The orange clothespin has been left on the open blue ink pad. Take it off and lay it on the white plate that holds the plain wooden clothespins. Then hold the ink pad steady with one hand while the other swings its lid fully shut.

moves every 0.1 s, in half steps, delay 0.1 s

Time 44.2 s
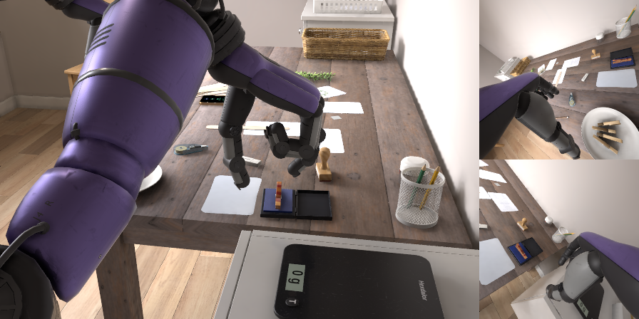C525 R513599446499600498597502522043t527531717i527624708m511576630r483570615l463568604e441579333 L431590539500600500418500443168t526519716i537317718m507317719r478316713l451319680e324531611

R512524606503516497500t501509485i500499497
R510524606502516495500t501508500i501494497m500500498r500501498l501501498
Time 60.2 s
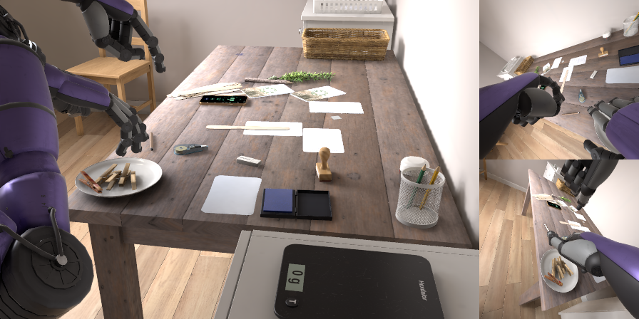C525 R409617505496600504572500569056t616666640i542743678m507753693r470719698l432666680e427608384 L423583551500600500418500443000t557363666i550308712m510429612r483434603l462434595e313528621

Rt496501501i503492507m500485513r501505496l500517488
Rt493485520i503479519m500408539r503449529l502488508
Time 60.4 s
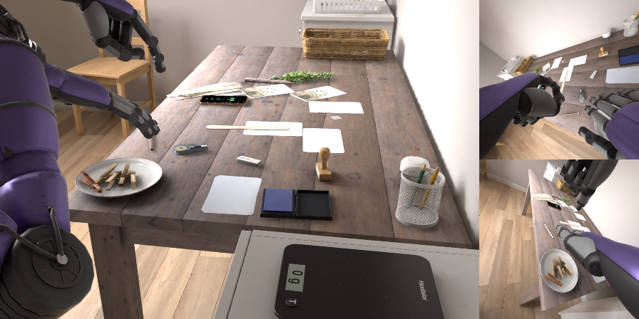C525 R409616505496600504572500569047t605680627i546746675m507761687r470741682l428701663e427608384 L423583551500600500418500443000t557363666i550308712m510429612r483434603l462434595e313528621

Rt480473531i504459531m501333496r508365513l514426520
Rt463466529i504465525m502335424r512331443l529369481
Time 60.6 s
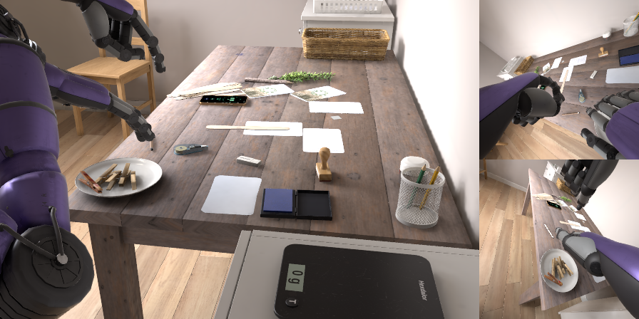C525 R409617505496600504572500569022t601671642i548733688m507706717r471714700l430695666e427608384 L423583551500600500418500443000t557363666i550308712m510429612r483434603l462434595e313528621

Rt462474517i501467519m502401398r510380397l529382430
Rt475485506i500484508m501475432r505460410l525442420
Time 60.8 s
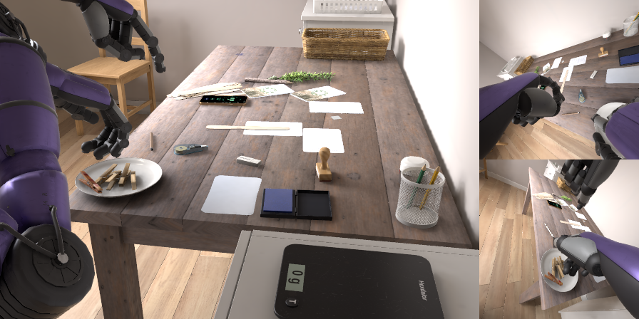C525 R409617505495600503572501569000t576648662i551705706m509576659r481577667l443590667e427608385 L423583551500600500418500443000t557363666i550308712m510429612r483434603l462434595e313528621

Rt489495501i500490504m500498480l509492455
Rt498496501i500497501m500501490r500502492l500504487
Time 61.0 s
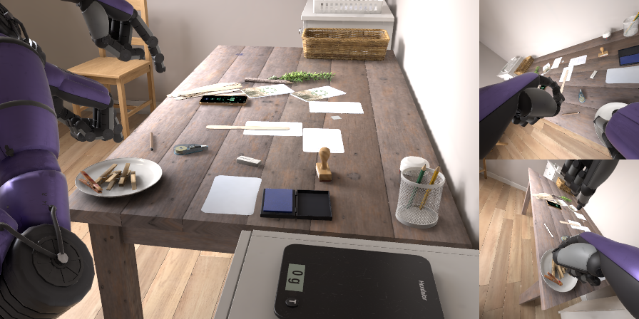C525 R409616505496600504572500569000t560640665i550694712m509568621r483564608l462564606e427608385 L423583551500600500418500443000t557363666i550308712m510429612r483434603l462434595e313528621

R500496500500498500500t499497501m500502492r500501497l500503494
R506482498r500501497l500502495
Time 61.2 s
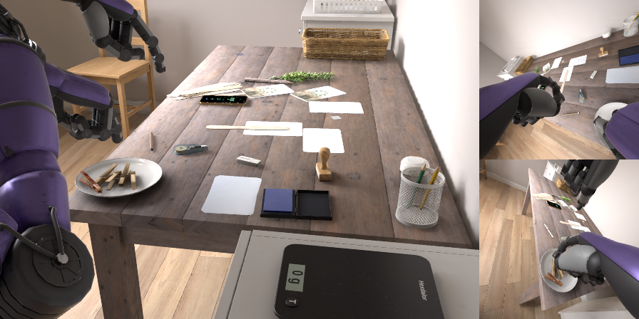C525 R409617505496600504572500569000t559640664i550692712m509569618r483565605l462564601e427608384 L423583551500600500418500443000t557363666i550308712m510429612r483434603l462434595e313528621

R516470491500498500500t500499500
R539474484498498501500t499500500l500499498
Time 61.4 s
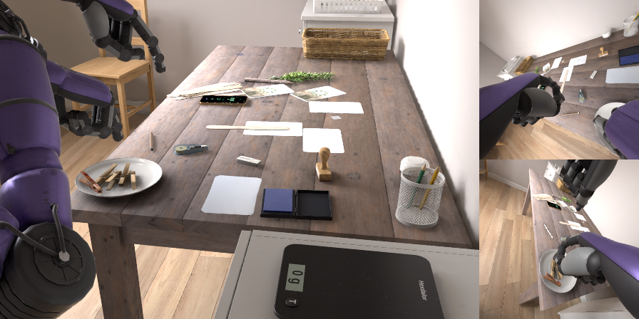C525 R410614505496600504572500570000t558637666i550692712m509570612r483566603l462567597e428607385 L423583551500600500418500443000t557363666i550308712m510429612r483434603l462434595e313528621

R562486476498498501500
R582496468498498501500
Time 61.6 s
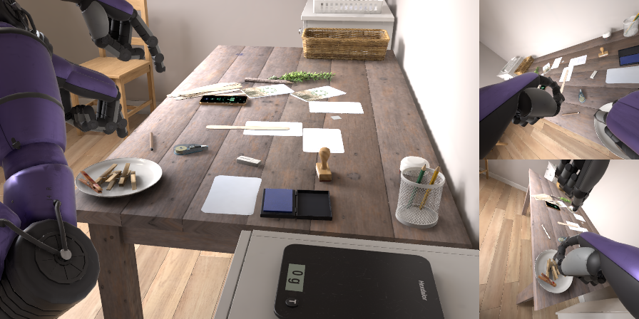C525 R414612503496600503571501570000t559637665i550692712m509570612r483566602l462566596e430605383 L422582551500600500418500443000t557363666i550308712m510429612r483434603l462434595e313528621

R591500464498496501500e525472420
R595500462e522470419
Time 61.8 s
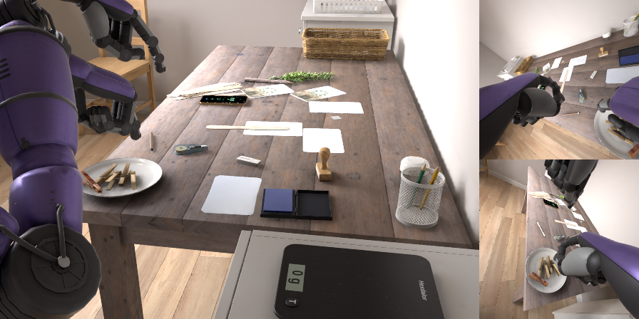C525 R425612499495600501570502572000t558637666i550692712m509570612r483566602l461566596e433603377 L423583551500600500418500443000t557363666i550308712m510429612r483434603l462434595e313528621

R597500461500498500500e516474426
R596502459
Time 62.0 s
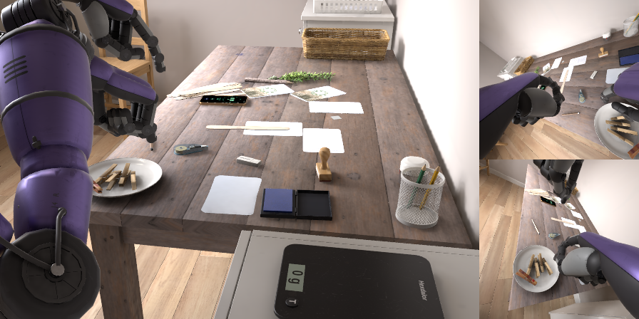C525 R435612495495600500568504573000t558637666i550692712m509570612r483566602l461566596e436599368 L423582551500600500418500443000t557363666i550308712m510429612r483434603l462434595e313527621

R597500461502500499500 L500500496
R597500461501498497500 L509506481502502499500
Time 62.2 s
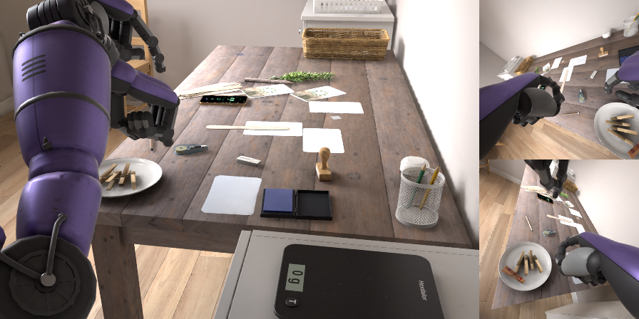C525 R446613491494600499567505574000t558637666i550692712m509570612r483566602l461566596e437596361 L423583551500600500418500443000t557363666i550308712m510429612r483434603l462434595e313528621

R597502461499498498500 L522516465501502497500
R598502461499500498500 L534526451503502497500
